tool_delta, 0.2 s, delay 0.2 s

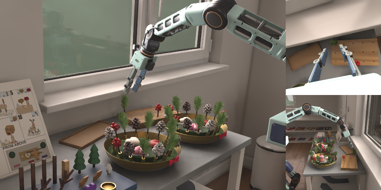R -27 434 1595, -32 92 24, 63 2 77, 50. Base. Camera 596, 2 28 96, 100 -6 0

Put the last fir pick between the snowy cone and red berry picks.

R512505524496500504500 B500500500
